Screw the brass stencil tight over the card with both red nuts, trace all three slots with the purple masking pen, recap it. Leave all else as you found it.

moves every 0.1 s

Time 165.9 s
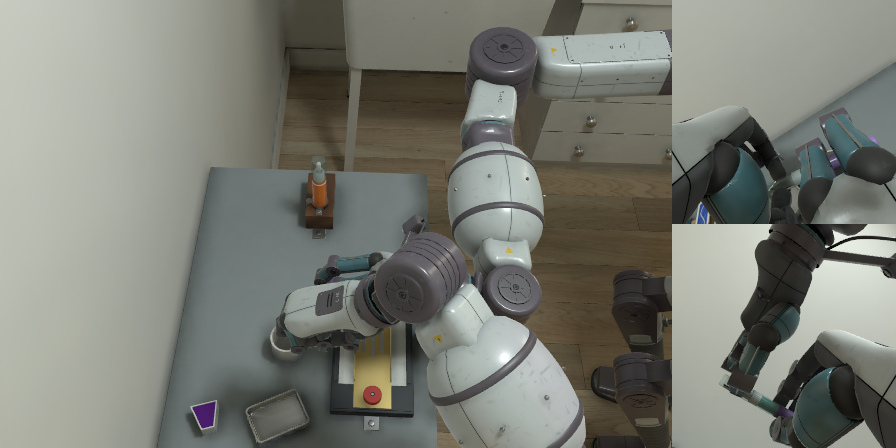C554 R500724373414550506451414513010t521542653i530572654m506573655e574712481 L497726357500600499600500496001t524458633i527429634m509445579e596724283

R500500501t502520493i499488496m500492497e500506501 Lt503484492i503514493
Rt503531488i499481493m501489495e501512501 Lt503482491i503516492
R500500501t504532487i499481492m501488495e501514501 Lt503482491i503517492
R500499502i500481492e501511502 Lt503482491
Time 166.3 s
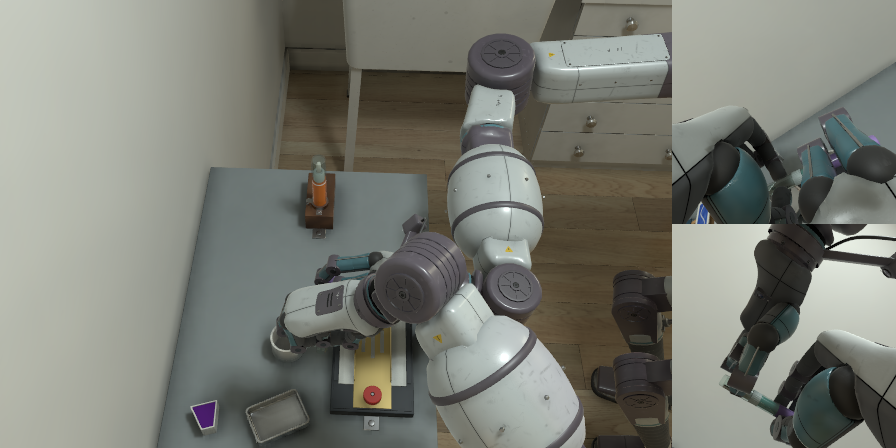C554 R500724373414550506451414513007t521543653i529571654m506572654e574716482 L497726357500600499600500496000t524458633i527429635m509444579e596725283

R500501503e501508503
R500500504
R501500506
R501501508
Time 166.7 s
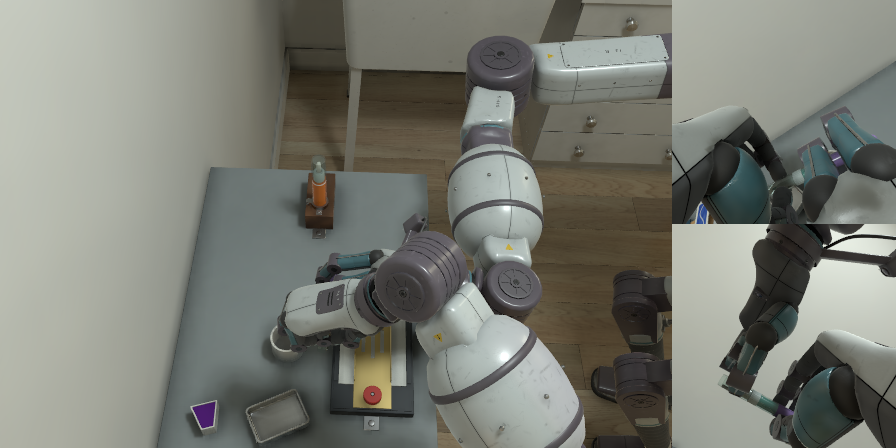C554 R500724374414550506451414513007t522544653i531571654m506572654e574718483 L497726357500600499600500495000t525458633i527430635m509444579e596725283

R500501509
R500501509
R501500507
R501500507
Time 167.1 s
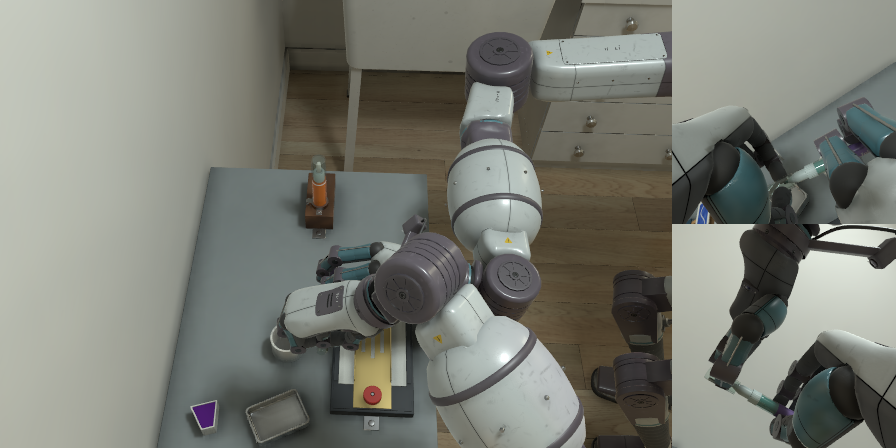C554 R501724378414550506451414513007t522544653i531571654m506571655e575719486 L497726357500600499600500496000t524458633i527430635m509444579e596725283

R501501510
R502501513e501498512
R502501516e501497515
R502501517e502500517
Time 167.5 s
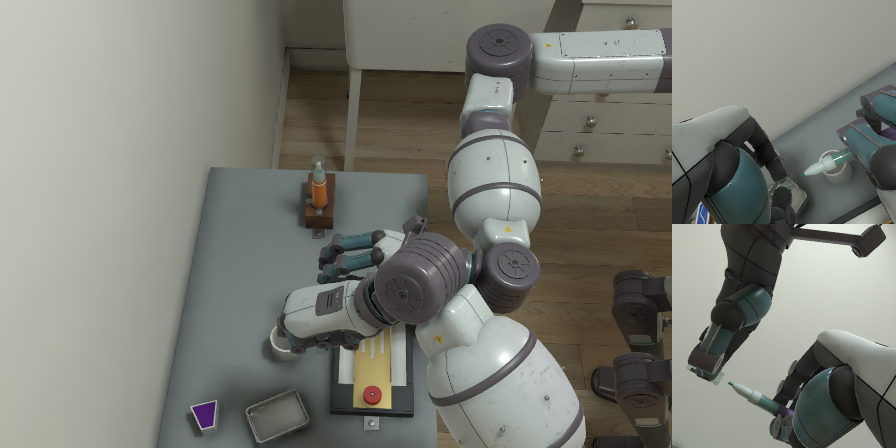C554 R501725384414550506451414513007t522544653i531571654m506571655e575718491 L497726357500600500600500496000t524458633i527430635m509444579e596725283

R501502511e501500511
R500500504
hold
hold
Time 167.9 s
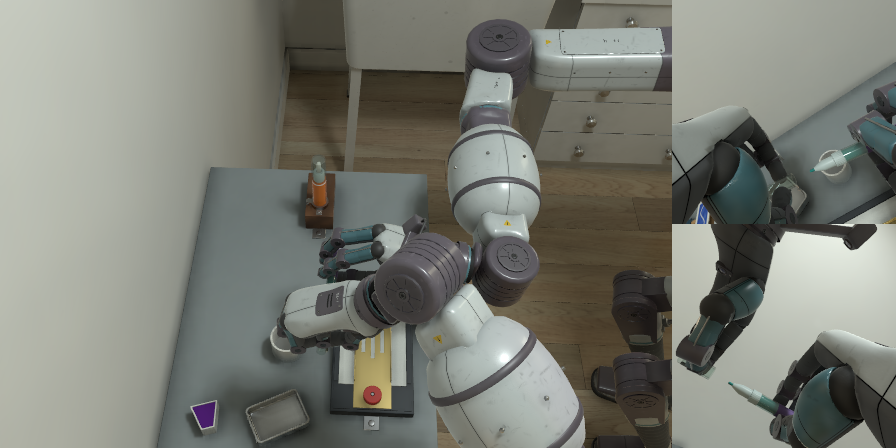C554 R501725386414550506451414513007t522544653i531571654m506571655e575718494 L497726357500600500600500496000t524458633i527430635m509444579e596725283

R501501499503498501500 L502501497501503501500
R503502498506495503500 L505502493502506503500
R505503497512491505500 L510503485503511506500
R507505496517488506500e502480520 L513503479505516509500
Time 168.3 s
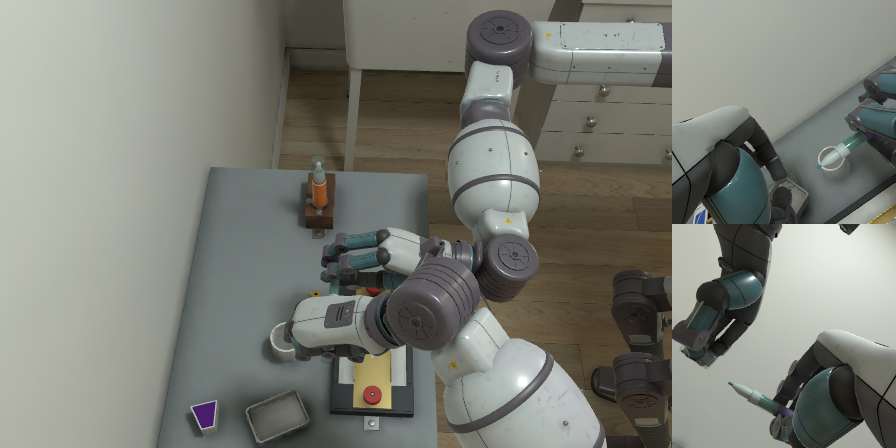C554 R503726385411545505455411497007t522544653i531571654m506571655e576716497 L500728353494600503598506484000t524458633i527430635m509444579e603724278

R508506495520485507500e503474523 L516504475506520511500
R508506495522484507500e504470524 L517505474507521511500
R508507495522483507500t502531487m501488494e504468522 L517505474507522511500
R508506496522483507500e505467520 L516505474507522511500
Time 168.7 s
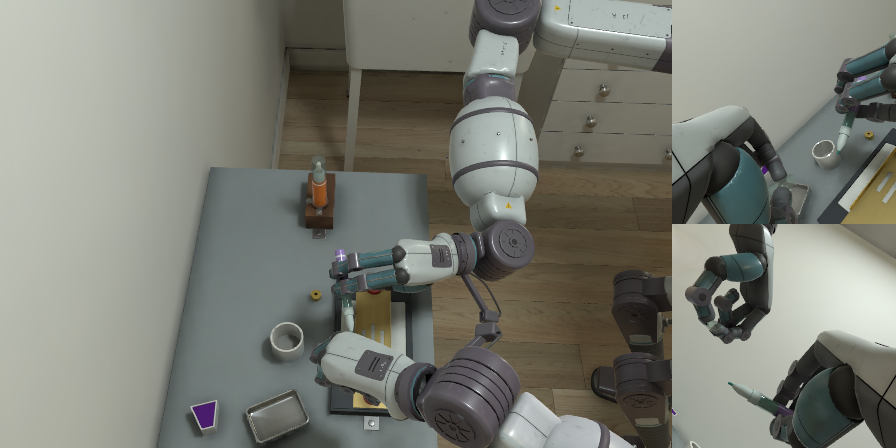C554 R506728382406534496470414459007t522544653i531571654m506571654e577703506 L506730342481597515586524455000t524458633i527430635m509444579e628714262

R507506497520484506500e506471518 L514505476506520511500
R506504496518486505500e506472514 L512503478506517510500
R506505497518486505500e507471513 L511504478506516508500
R506505496519485506500e507469511 L510505477506516508500e519486496
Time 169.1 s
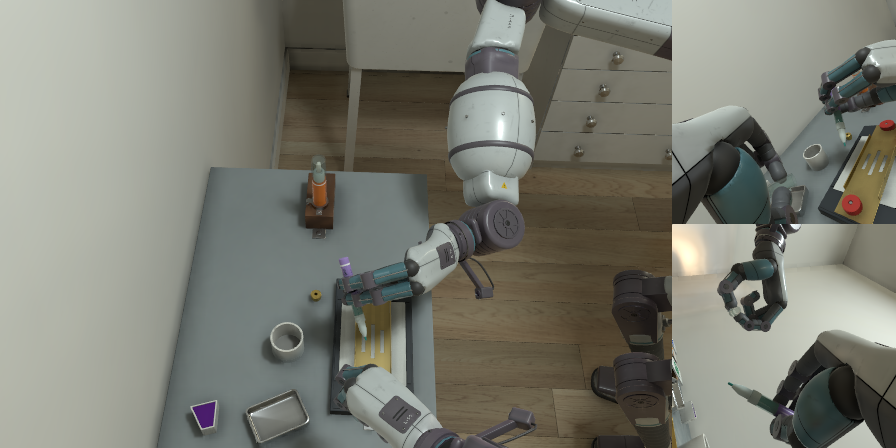C554 R509730380405528485489428432007t522544653i531571654m506571654e579691512 L511731334474592528568538438000t524458633i527430635m509444579e645696257

R505505496519485506500e507473512 L509505478505515508500e514498497
R506507496521484506500e508486516 L508504483504513507500e510502498
R506504496522483507500e508483515 L505501489503508505500e504501499
R507504497522483507500e508475508 L502501496e500501500
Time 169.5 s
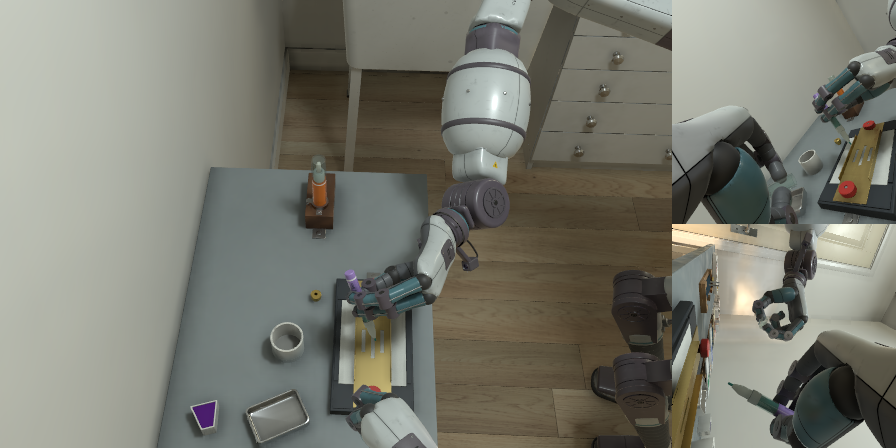C554 R512732378407525472514453413007t522544653i531571654m506571654e582682518 L514733328470588537554547431000t524458633i527430635m509444579e649696256

R507504496522483507500e508470503
R507505495523483506500 L500500499500501499500
R506505494523483506500
R506505495522483507500
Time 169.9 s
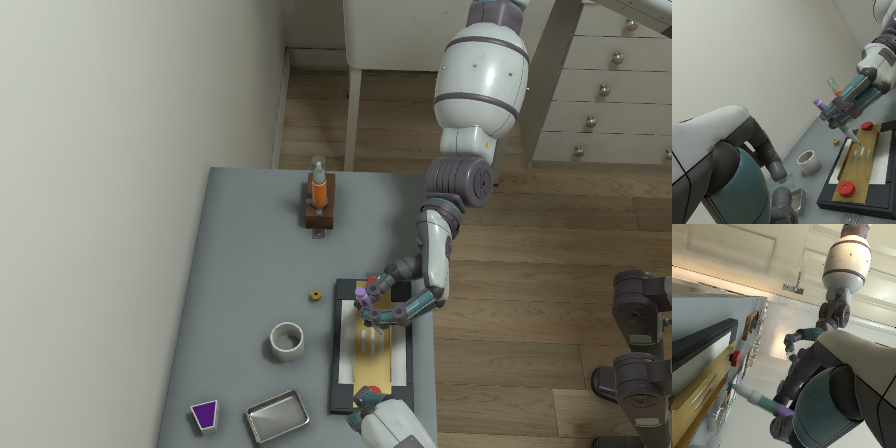C554 R515735375413527458539486409007t522544653i531571654m506571654e585671518 L514733328472588538554547430000t524458633i527430635m509444579e649696256

R506504495522483507500
R506503496521484506500
R505503496519486505500
R503503498514490504500
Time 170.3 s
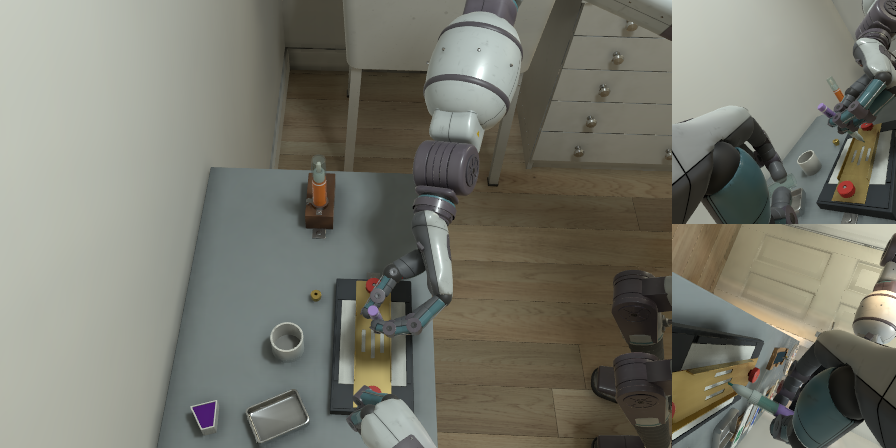C554 R517737373421533449558517420007t522544653i531571654m506571654e585674520 L514733328472588538554547430000t524458633i527430635m509444579e649696256

R502501498508494503500
hold
hold
hold
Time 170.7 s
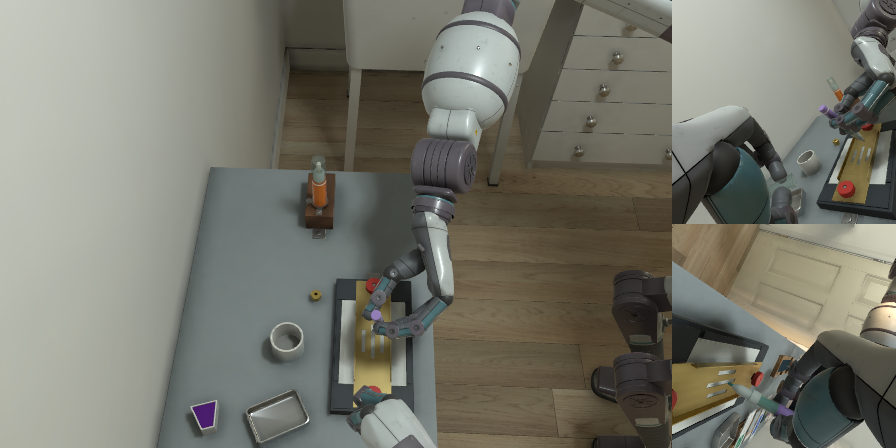C554 R518737373422534448561521423007t522544653i531571654m506571654e585675520 L514733328472588538554547430000t524458633i527430635m509444579e649696256

R501506498t503529488
R502512496501500500500t502527490i498483493
R502512497t502526490i498484493m500489494
R501509500t502525491i499485494m500490495
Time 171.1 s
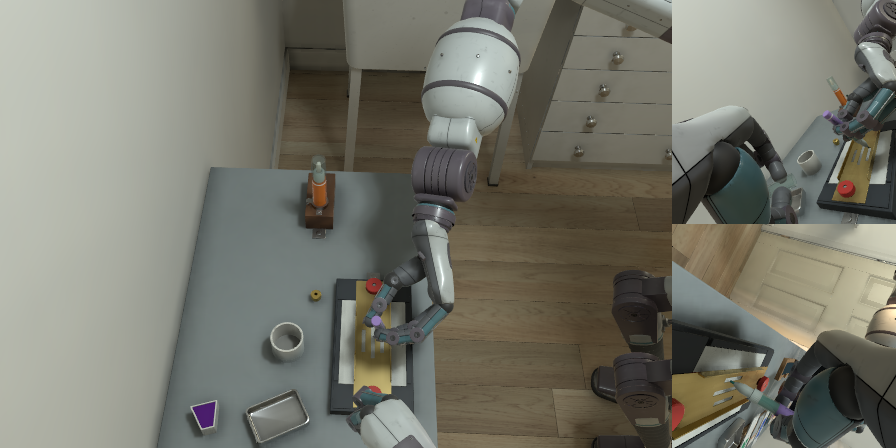C554 R518741372422535448560522423006t522544653i528571654m506570653e584675518 L514733328472588538554547430000t524458633i527430635m509444579e649696256

R501506501t502524491
R501503501
R501502499t501523492i500486495m501492497
R500501496
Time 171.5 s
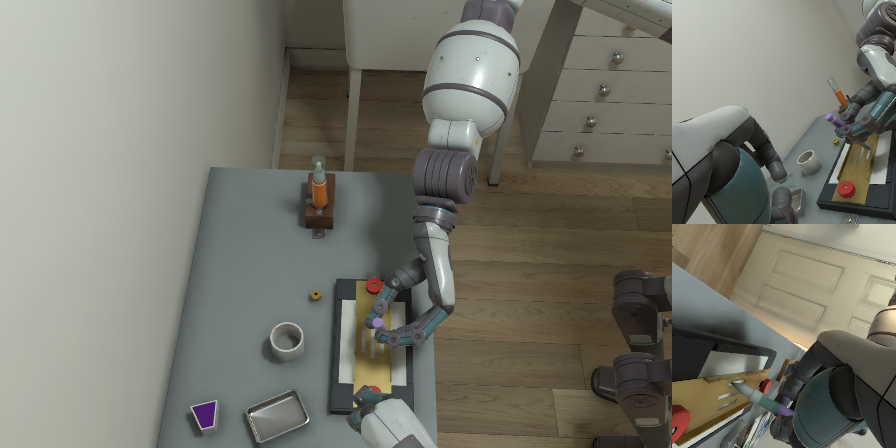C554 R519742372422534448560522423007t522544653i529571654m506571654e584675518 L514733328472588538554547430000t524458633i527430635m509444579e649696256

R499501493
R500501491
R500500491
R500500491
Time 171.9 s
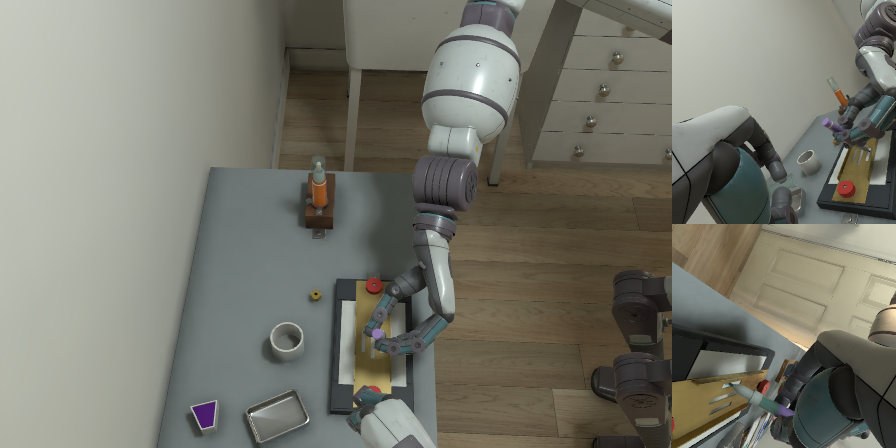C554 R519742368422535448561522424007t521543653i529570654m506571654e583674513 L514733328472588538554547430000t524458633i527430635m509444579e649696256

R500500491
R499500491
R499500491
R500500491
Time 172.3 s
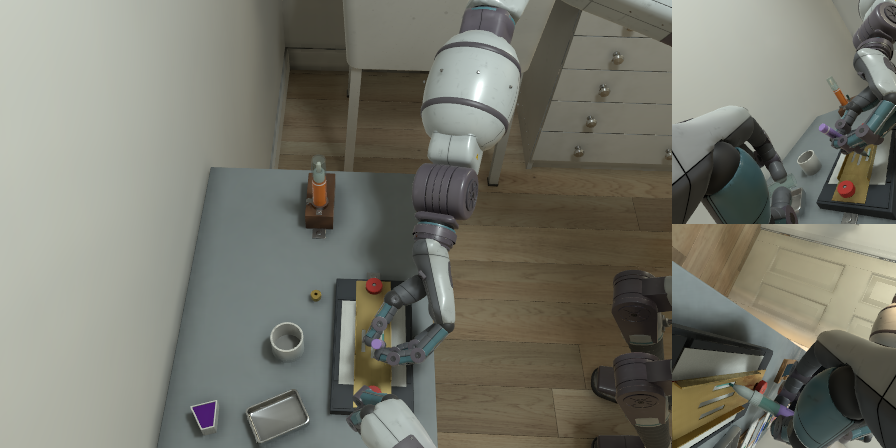C554 R518743364422535448561522424006t521543653i529569654m506571654e582673510 L514733328472588538554547430000t524458633i527430635m509444579e649696256

R500500491
R500500493
R500499496
R500497500
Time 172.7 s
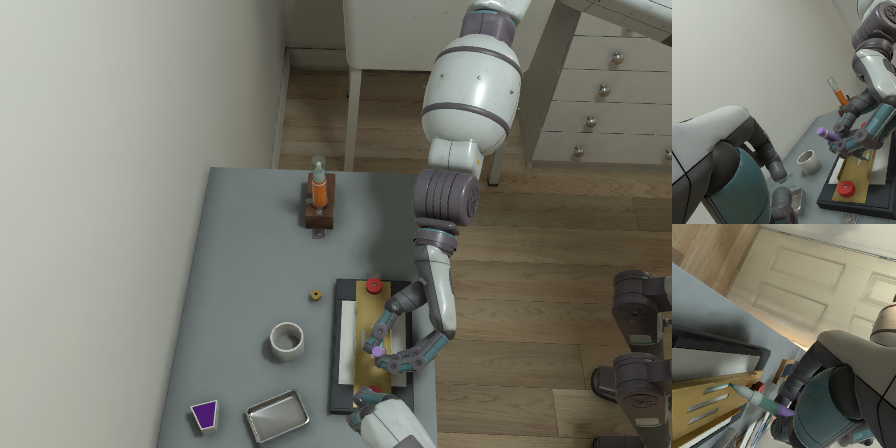C554 R518742362422535448560522424006t521543653i529569654m506571654e582672507 L514733328472588538554547430000t524458633i527430635m509444579e649696256

R499494505
R498492511t503522492i500488495m500491495
R495493519
R493496525e503524531 Le501500500
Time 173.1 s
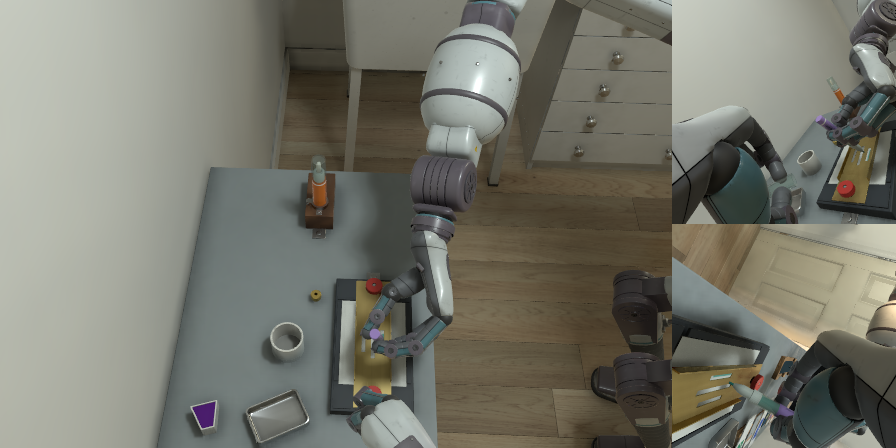C554 R517739368422534448560522424006t521544653i529570654m506570653e583673512 L514733328472588538554547430000t524458633i527430635m509444579e649696256

R493499525e503528530
R494500521e504519523
R496499511e503509513
R499500503e501503504
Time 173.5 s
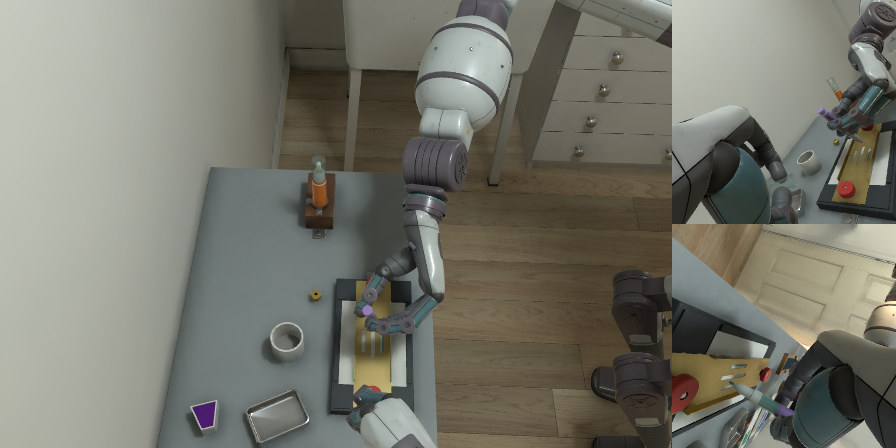C554 R515739375422535448561522424006t522544653i529570654m506570653e584681522 L514733328472588538554547430000t524458633i527430635m509444579e649696256

hold
hold
R499504499
R498506498
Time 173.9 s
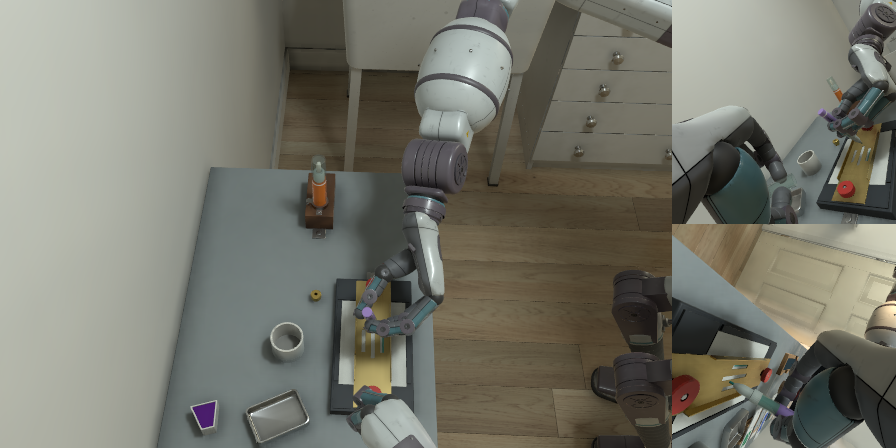C554 R515740375422535448561522423006t522544653i529570654m506570653e584682522 L514733328472588538554547430000t524458633i527430635m509444579e649696256

R499508498
R500506500
R500504501
R500501500
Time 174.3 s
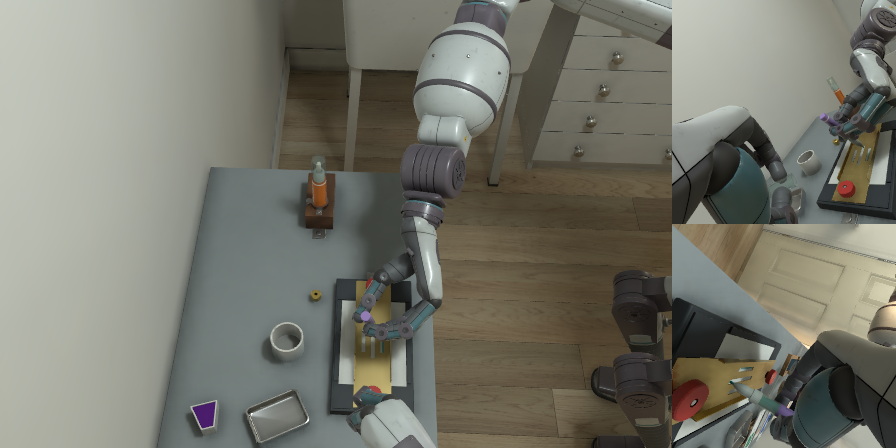C554 R514742375422534448560522423006t522544653i529570654m506570653e584683521 L514733328472588538554547430000t524458633i527430635m509444579e649696256

R500501497
R500501493
R500500491
R500500490
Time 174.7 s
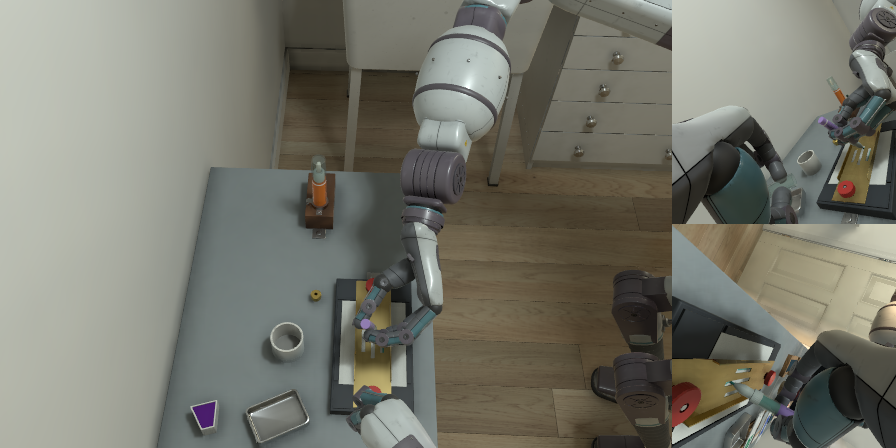C554 R514742372422535448561522424006t521544653i529569654m506570653e583682519 L514733328472588538554547430000t524458633i527430635m509444579e649696256

R500499490
R500500491
R499500491
R499500491
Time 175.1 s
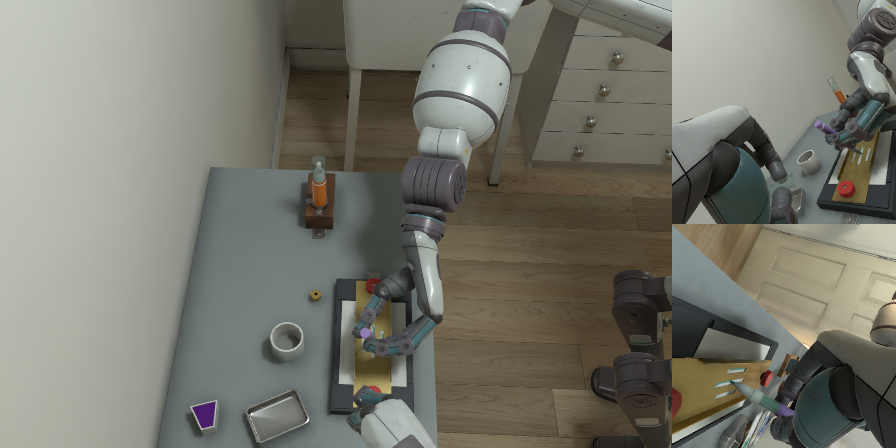C554 R514742368422535448560522423006t521544653i529569654m506570653e582681515 L514733328472588538554547430000t524458633i527430635m509444579e649696256

R500500491
R500501491
R500500491
R500500491
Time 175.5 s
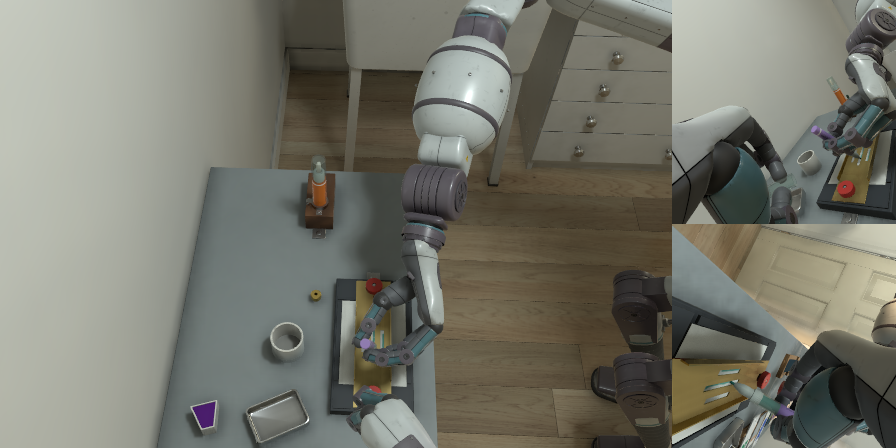C554 R514742364422535448561522424006t521544653i529569654m506570653e581679511 L514733328472588538554547430000t524458633i527430635m509444579e649696256

R500500490
R500500490
R500500491
R500500493
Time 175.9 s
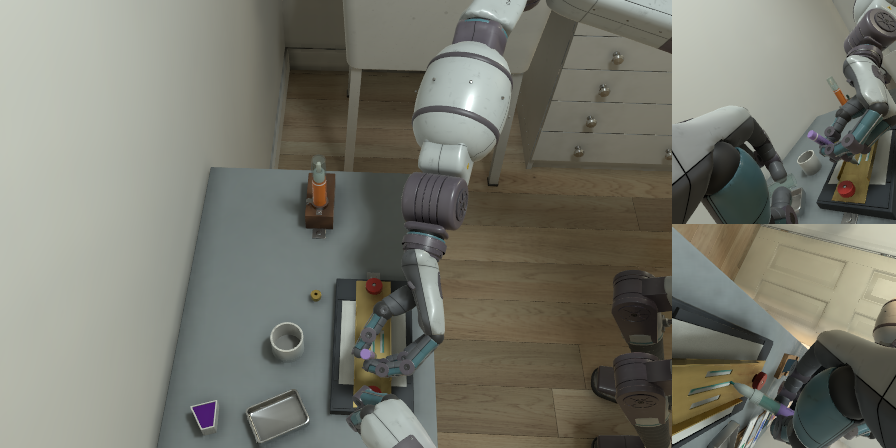C554 R514742360422535448561522424006t521544653i529569653m506571653e580678506 L514733328472588538554547430000t524458633i527430635m509444579e649696256

R500499496
R499497500
R499494505
R498493511
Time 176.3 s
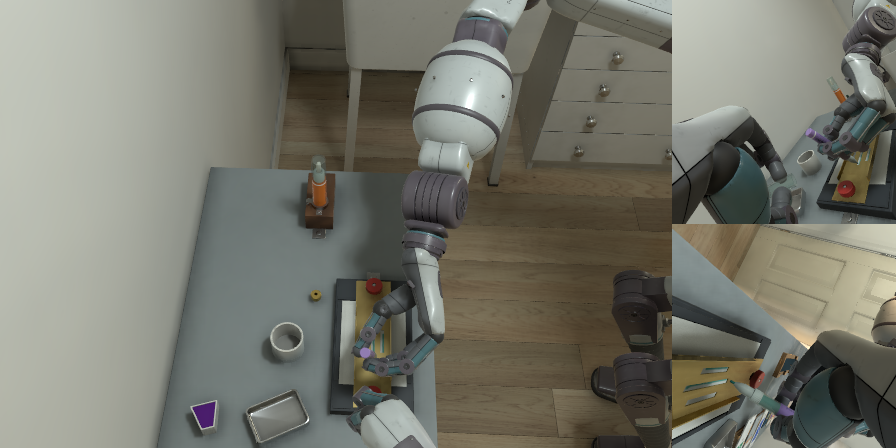C554 R514741361422535448560522423006t521544653i529569654m506570653e580677506 L514733328472588538554547430000t524458633i527430635m509444579e649696256

R495494519
R493496525
R493498526
R494499520
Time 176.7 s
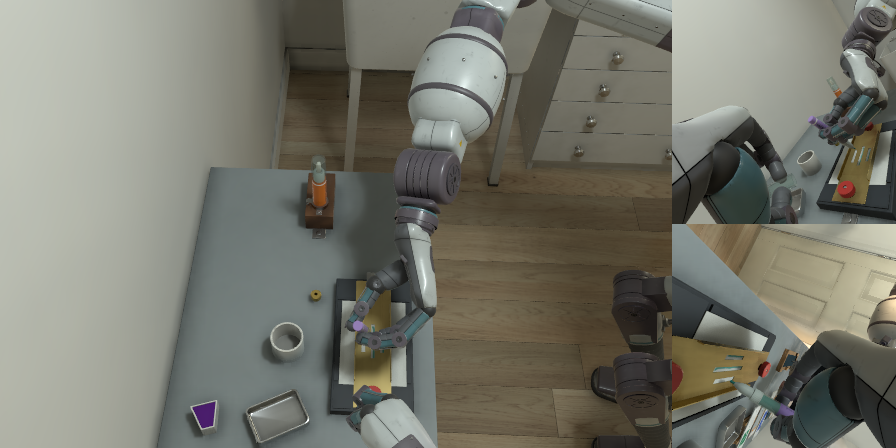C554 R511739371422535448561522424006t521544653i529569654m506570653e582682516 L514733328472588538554547430000t524458633i527430635m509444579e649696256

R496499511t502522492m500492497
hold
hold
hold
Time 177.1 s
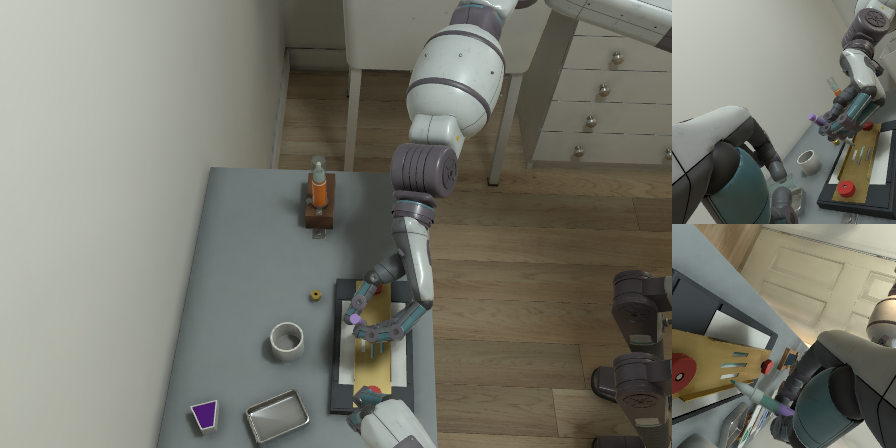C554 R511739372422535448561522424006t521544653i529570654m506570654e582685519 L514733328472588538554547430000t524458633i527430635m509444579e649696256

R498504498
R497508497
R498509498
R500507500
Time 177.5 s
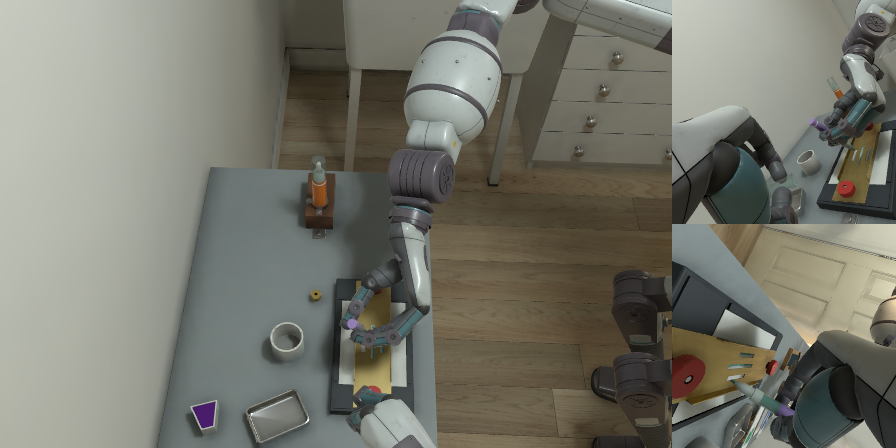C554 R510742371422535448561522423006t521544653i529570654m506570654e582687518 L514733328472588538554547430000t524458633i527430635m509444579e649696256

R501504501
R501501500
R500501496
R500501492
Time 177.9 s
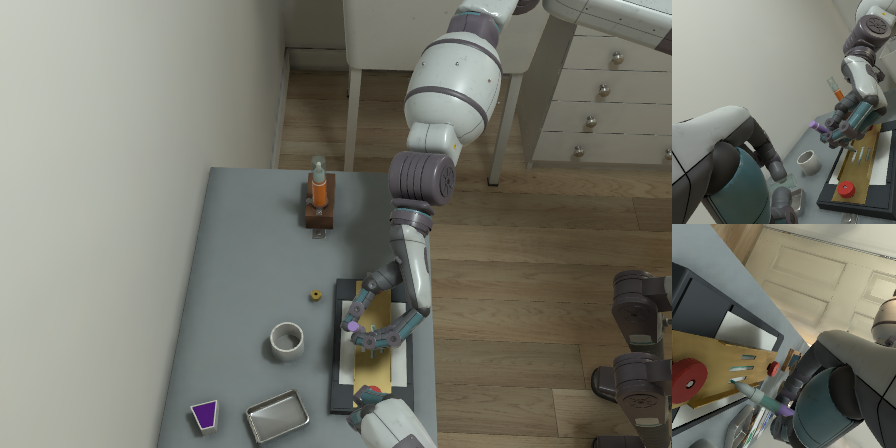C554 R510743370422535448561522424006t521544653i529569653m506571654e582687517 L514733328472588538554547430000t524458633i527430635m509444579e649696256

R500501490
R500500490
R499499490
R499499490
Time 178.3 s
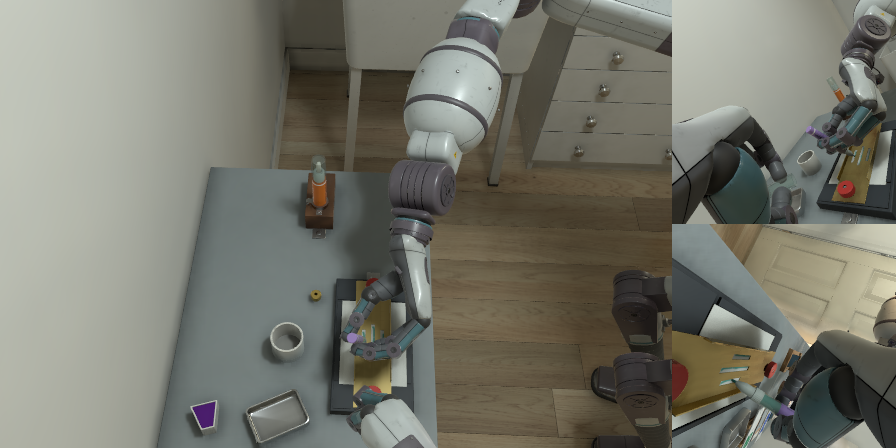C554 R510743366422535448561522424005t521544653i529569654m506571654e580686513 L514733328472588538554547430000t524458633i527430635m509444579e649696256

R500500490
R500500490
R500500491
R500500492
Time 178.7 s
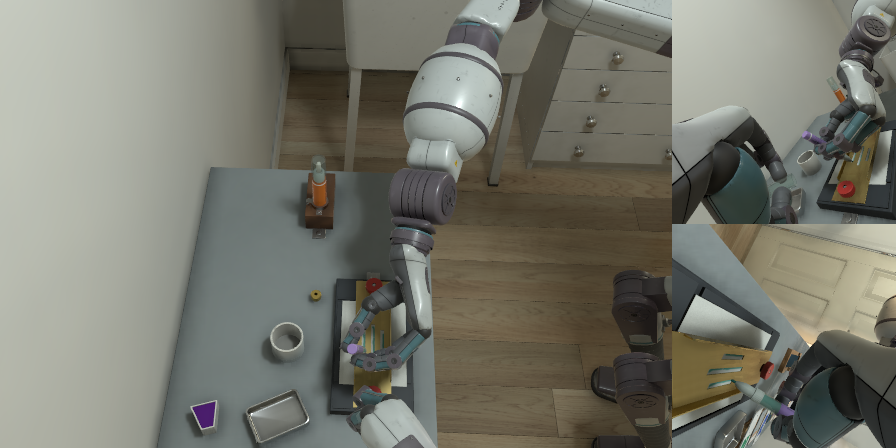C554 R510743362422535448561522424005t521544653i529569653m506571654e579685509 L514733328472588538554547430000t524458633i527430635m509444579e649696256

R500499495
R500498499
R500494504
R500488508
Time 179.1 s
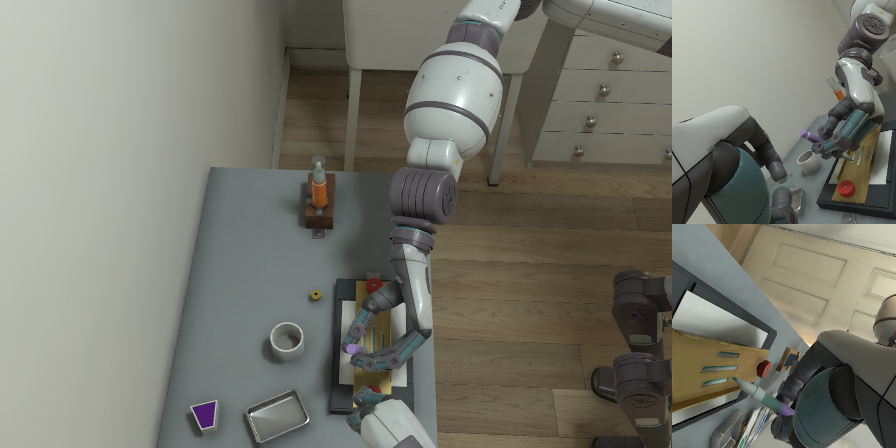C554 R510741362422535448561522424005t521545653i529569654m506571654e579683508 L514733328472588538554547430000t524458633i527430635m509444579e649696256

R500485511
R500486511
R500491507 Li503517490m500500499
hold
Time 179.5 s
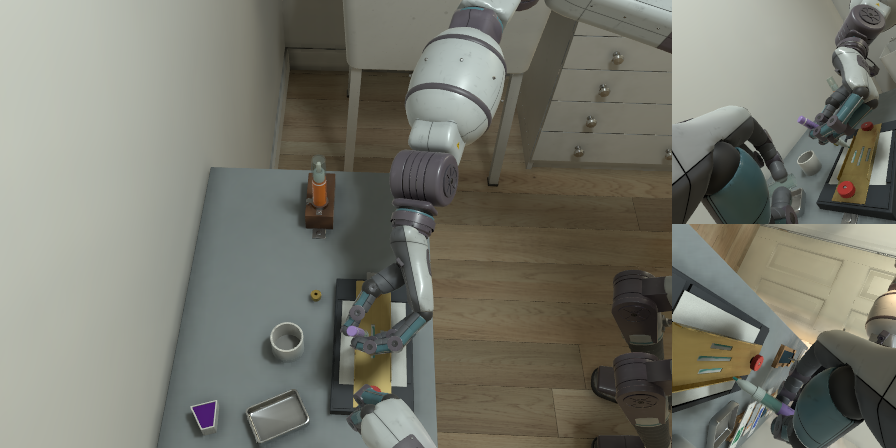C554 R510736366422535448560522423005t521545652i529569654m506571654e581682513 L514733328472588538554547430000t524458633i529430635m509444579e649696256

hold
hold
R501502501498499502500t502520493i500489496
R503504503497498505500t502518494i500490497m501493497
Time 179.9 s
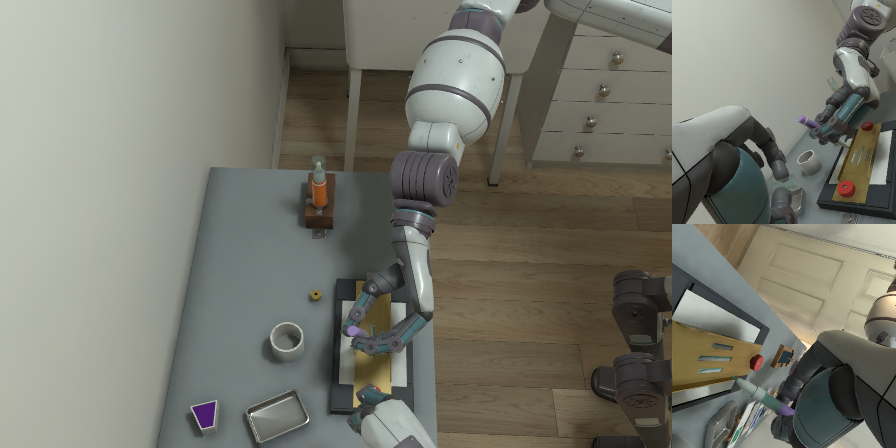C554 R510737366422532447561522424005t521545652i530570654m506571654e581683514 L514733328472588538554547430000t524458633i530430635m509444578e649696256

R503506505497497508500t501516495i500491497
R503506505497497509500t501515495i500491497
R503506505497497508500
R502505504497497507500t501514496i499492497
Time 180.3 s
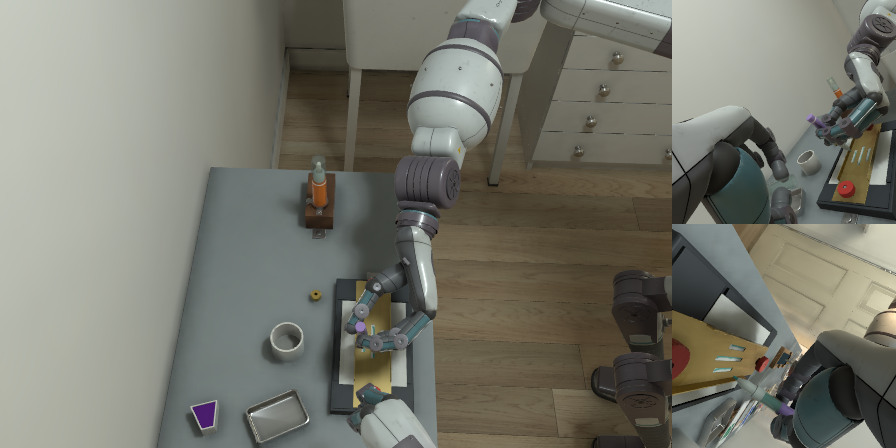C554 R511739368421521442561526426005t522545653i530570654m506571654e581692519 L514733328472588538554547430000t524458633i530430635m509444578e649696256

R501503502m500494498
hold
hold
Rt500513496m500494497
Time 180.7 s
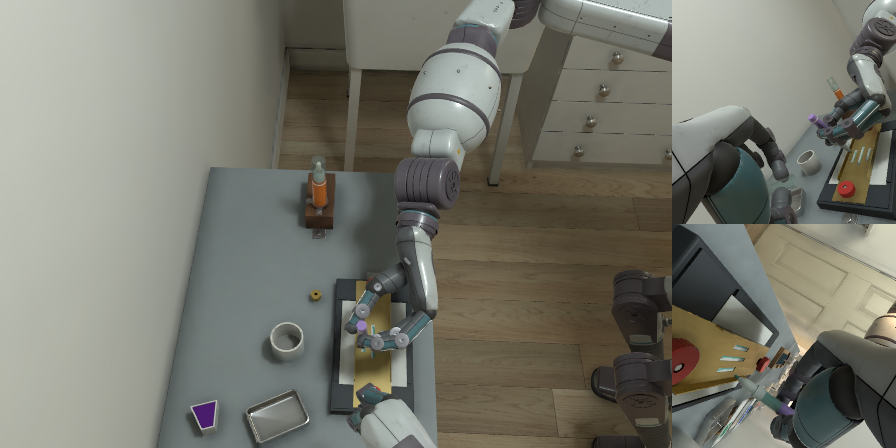C554 R512739368421518441562527426005t522545653i529570654m506571654e582697521 L514733328472588538554547430000t524458633i530430635m509444578e649696256

R500501500
R500504502
R499507503 Lt505481490
R500508503
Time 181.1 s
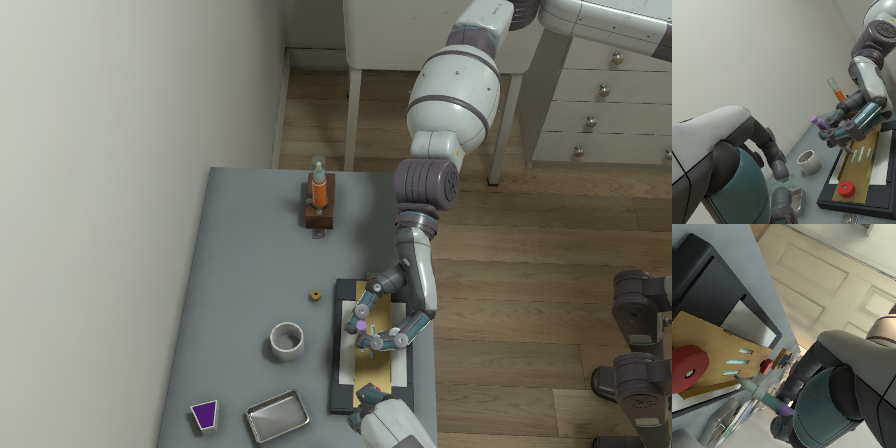C554 R511741369421518441562527426005t522545653i529570654m506570654e582699521 L514733328472588538554547430000t524458633i530430635m509444578e649696256

R500506503
R500503502
R500502502
R500501504
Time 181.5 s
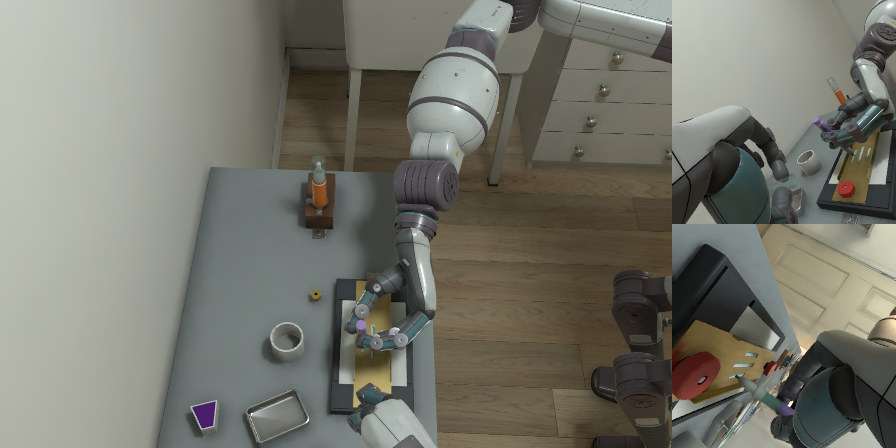C554 R512742370421518441562527426005t521545653i529570654m506570654e582701522 L514733328472588538554547430000t524458633i530430635m509444578e649696256

R500501506
R501501508
R501501508
R500501508
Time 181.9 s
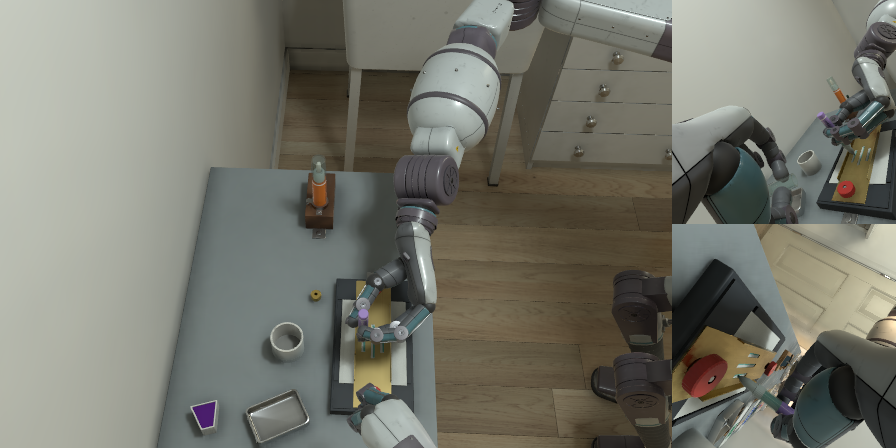C554 R512742373421518441562526426000t521550651i529567653m506567652e583702525 L514733328472588538554547430000t524458633i530430635m509444578e649696256

R499501506
R499500503500500501500t502507498m500500501
R500498501m500500501
R500497499t500495503i501502502m500502503
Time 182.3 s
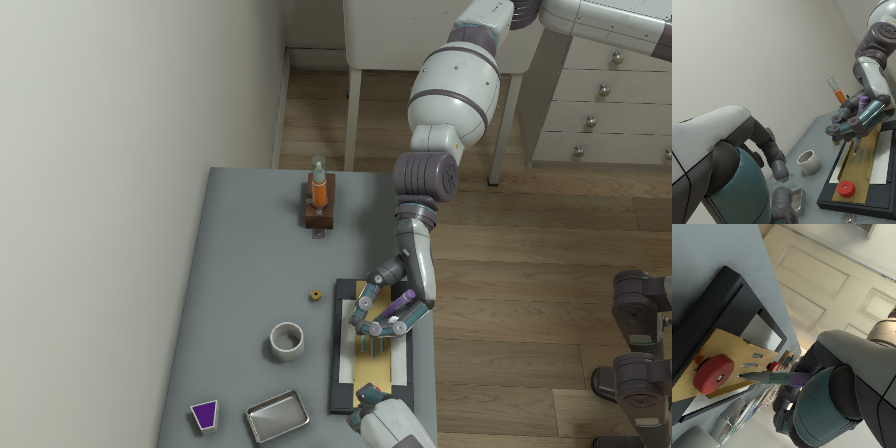C554 R512742374421518441561527426000t521552651i529567653m506566653e584702526 L514733328472588538554547430000t524458633i530430635m509444578e649696256

R500497499t500498502i501500502m500499502
Rt500500502i501498501
Rt500501500i500499500m500499500 Lt506481490
Rt501508498i499495498m500497499
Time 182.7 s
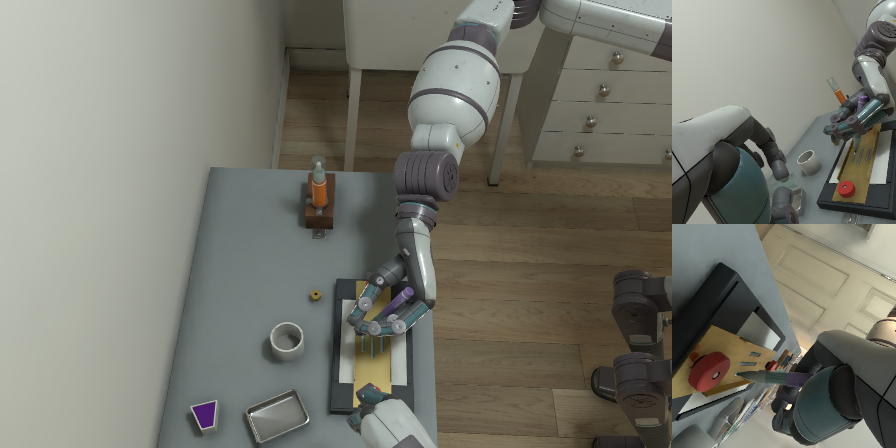C554 R512742374421518441561527426000t521551653i530567655m506565654e584702526 L514733328472588538554547430000t525458633i530430635m509444578e649696256

Rt502514495i499490496m500495498
R500500499t502514495
R499500498498500498500t501505499i500495499m500499500
R497500496497500496500t500501500i500498500m500501501
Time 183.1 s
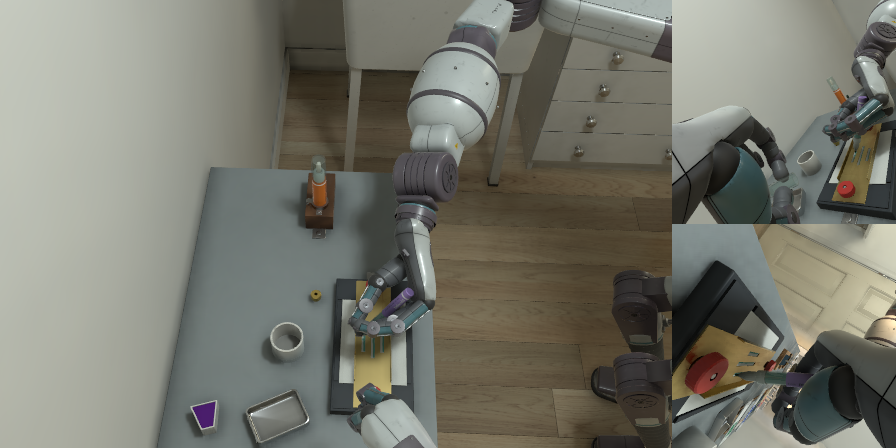C554 R512742373421518441562524425000t521552653i530566655m506563654e584703526 L514733328472588538554547430000t526458633i530430635m509444578e649696256

R496501495496499494500t500501499
R496500493495499493500t500501499i500498499
R496501493495500493500
R496500493495500493500t501503499i500498499m500500499
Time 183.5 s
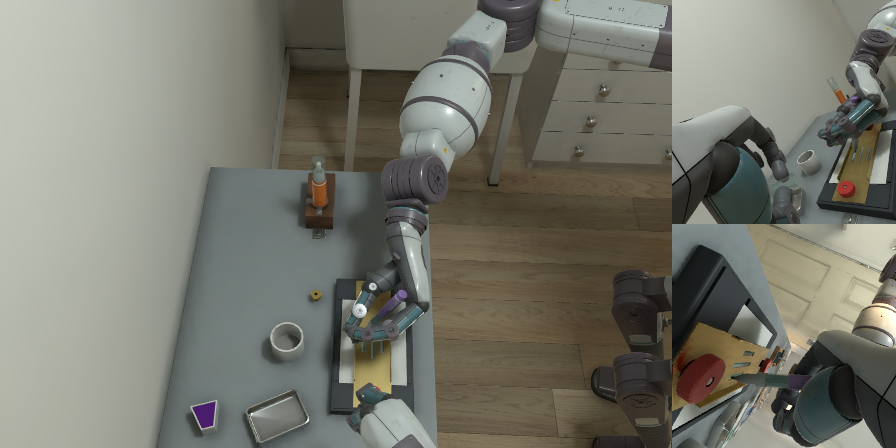C554 R510742370424522439564513425000t521551653i530566655m506563654e583714524 L514733328472588538554547430000t526458633i530430635m509444578e649696256

R496500493495499494500
R496501494494499494500
R496501493494500493500
R495501493496500493500
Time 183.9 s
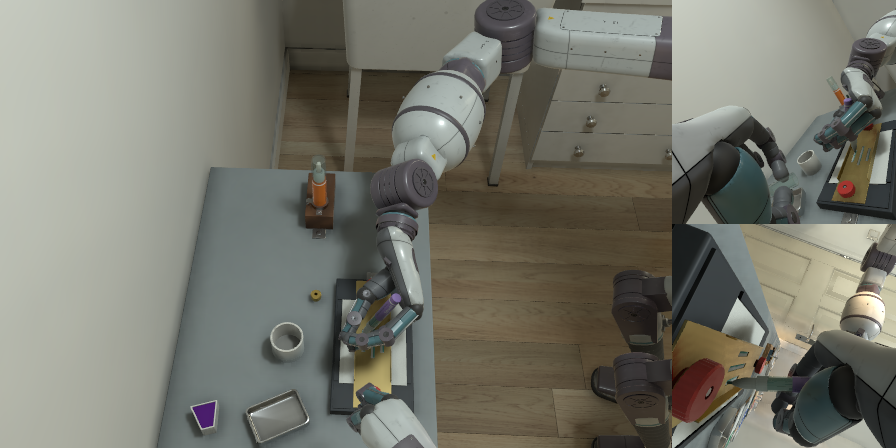C554 R508742367427525437566500425000t521551653i530566655m506564654e583725521 L514733328472588537554547430000t526458633i530430635m509444578e649696256

R494499493498499494500
R493501494500498496500
R492501494503496497500
R491500494505495497500
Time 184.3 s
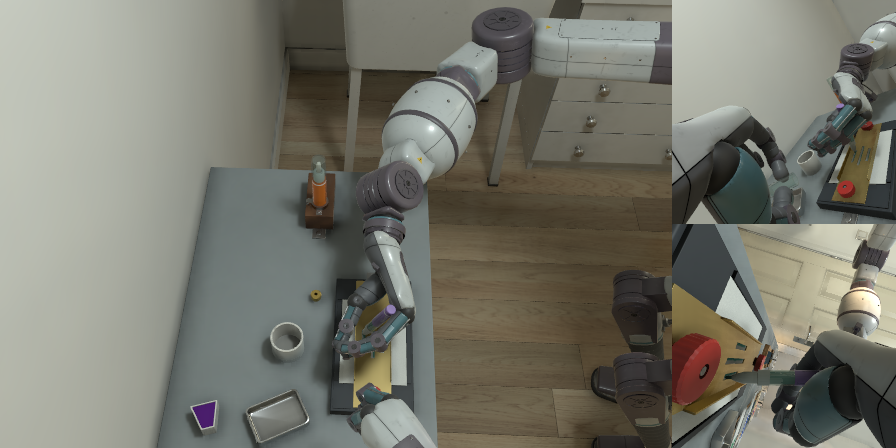C554 R505743364432531434569498428000t521551653i530566655m506564654e582727515 L514733328472588537554547430000t526458633i530430635m509444578e649696256

R490500495506496497500
R491500495506497497500
R492500497505498497500
R494500499504499497500
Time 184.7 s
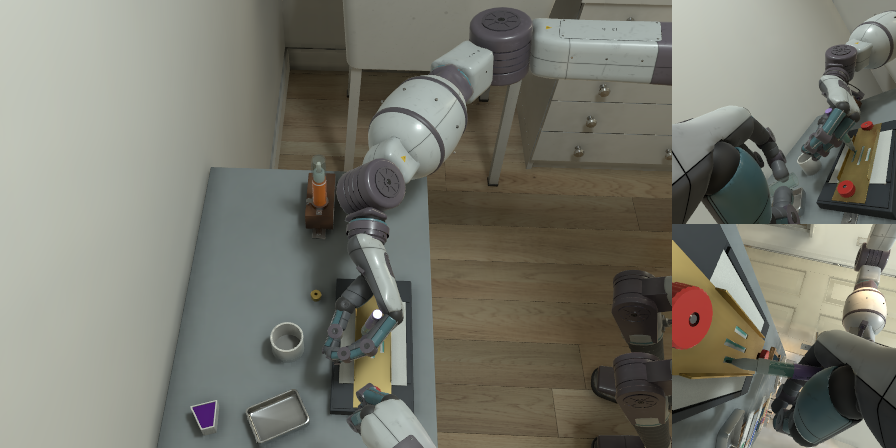C554 R502743363436539434572500431000t521551653i530566655m506564654e579722509 L514733328472588538554547430000t526458633i530430635m509444578e649696256

R496500500
hold
hold
hold
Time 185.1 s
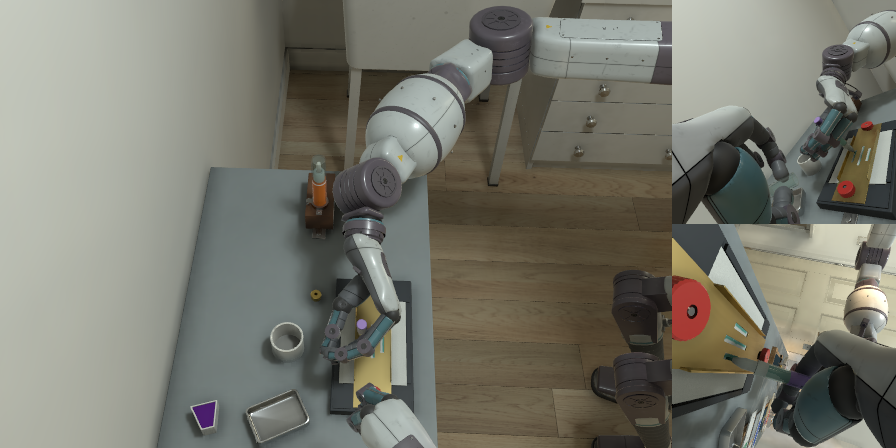C554 R501743363436541434572500430000t521551653i530566655m506564654e579721508 L514733328472588538554547430000t526458633i530430635m509444578e649696256

hold
hold
Rt501508498i500494499m500498500
Rt502513496i500491497m500496499
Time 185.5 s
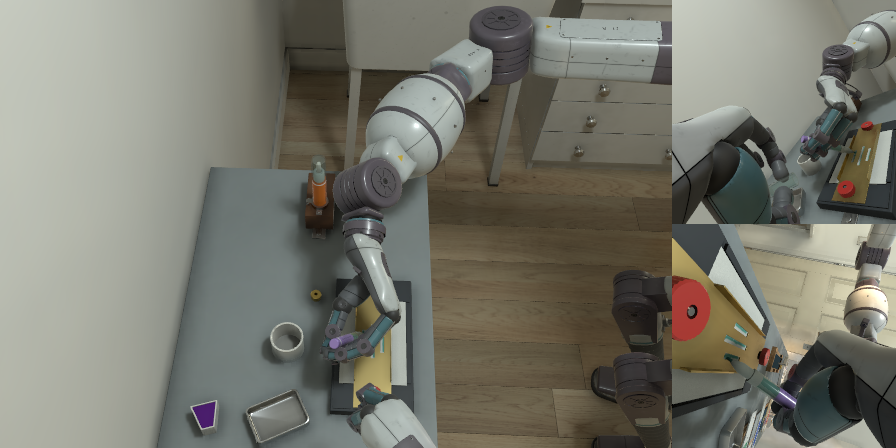C554 R501743363436541434572500430000t521552653i530566655m506563654e579721508 L514733328472588538554547430000t526458633i530430635m509444578e649696256

Rt502515495i499489496m501495498
hold
hold
Rt502509497i500493497m500498499
Rt500502500i500498500m500499500
